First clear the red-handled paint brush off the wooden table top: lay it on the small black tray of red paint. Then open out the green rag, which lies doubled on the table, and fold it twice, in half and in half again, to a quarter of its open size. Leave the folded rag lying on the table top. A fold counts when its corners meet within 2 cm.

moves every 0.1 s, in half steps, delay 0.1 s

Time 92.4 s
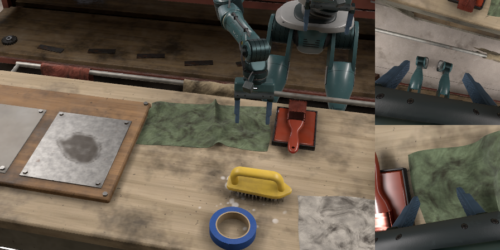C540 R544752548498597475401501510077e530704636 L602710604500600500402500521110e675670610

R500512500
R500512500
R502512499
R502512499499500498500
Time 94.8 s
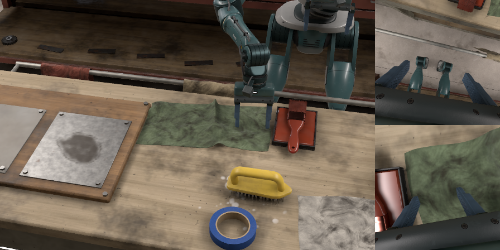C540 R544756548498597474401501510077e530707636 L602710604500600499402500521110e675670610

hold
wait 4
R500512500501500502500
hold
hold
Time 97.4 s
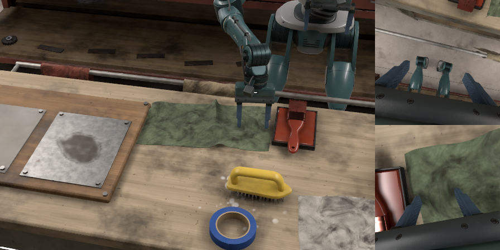C540 R544756548498596474400500510067e530707636 L602710604500600499402500521110e675670610

hold
R500512500
R500512500501500502500
hold
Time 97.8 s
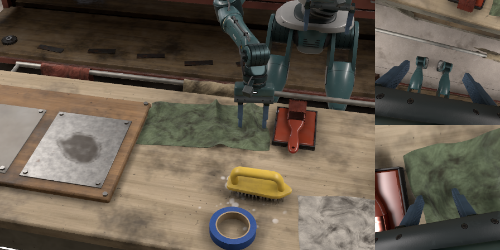C540 R544756548498597474400501510058e530707636 L602710604500600499402500521110e675670610

hold
hold
R500510500
hold
R500512500
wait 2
R502512499500500500490
R503512501500500500490
R500512500503500501490
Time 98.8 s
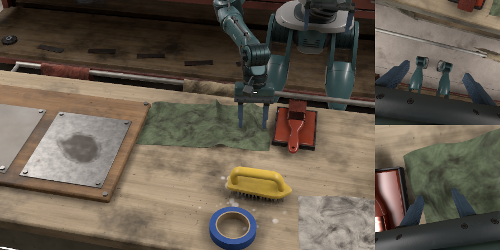C540 R544756548498596473400501510054e530707636 L602710604500600499402500521110e675670610

R498512501503500501490
R498512501501500502490
R498512501501500502490
R498512501501500502490
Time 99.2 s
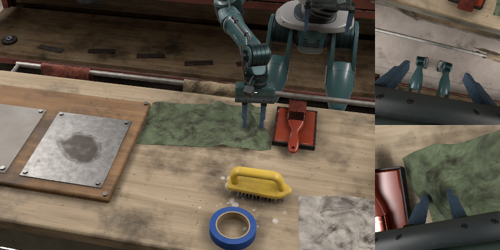C540 R544756548498596474400501510034e530707636 L602710604500600499402500521110e675670610

R496512500502500499490
R496512500502500499490
R496512500501500502490
R498512501501500502490
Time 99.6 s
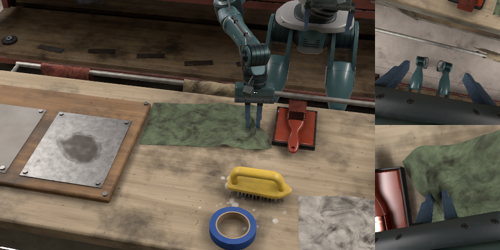C540 R544756548499596474400501510016e530707636 L602710604500600499402500521110e675670610

R497510502503500501494
R495504503502500496495
R496494500501500490500
R496482500501500486500
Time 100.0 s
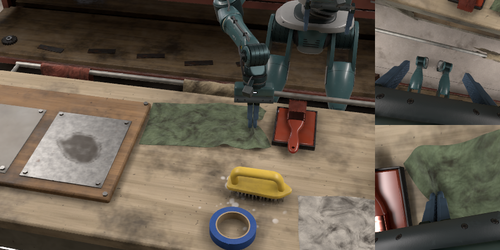C540 R544756548500597474400503509003e530707636 L602710604500600500402500521110e675670610

R496472500502500483500
R498474501501500486500
R498482501500500488500
hold
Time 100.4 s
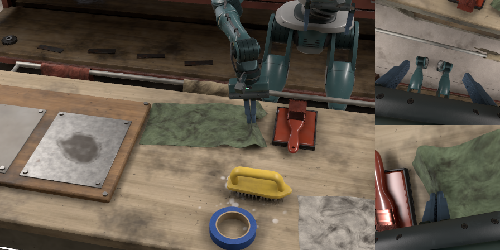C540 R543751549510596475401513510003e529706636 L602710604500600500402500521110e675670610

hold
R500500500
hold
R497498499
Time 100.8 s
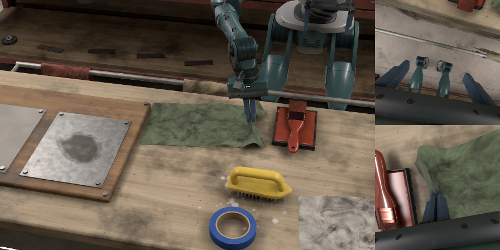C540 R543751549512596475402515510003e528705636 L602710604500600500402500521110e675670610

R488494500499502494500
R476490502497502486500
R456486504493502479500
R443484505491502475500
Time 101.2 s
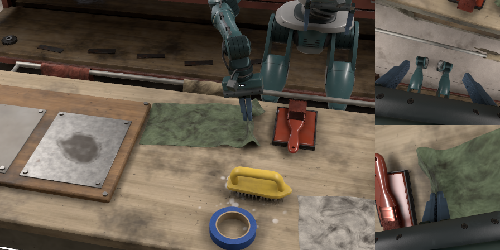C540 R539749549518595473403521510003e526705637 L602710604500600500402500521110e675670610

R428486507490504478500
R422492508488504484500
R417496508488504486500
R419500507489504488500
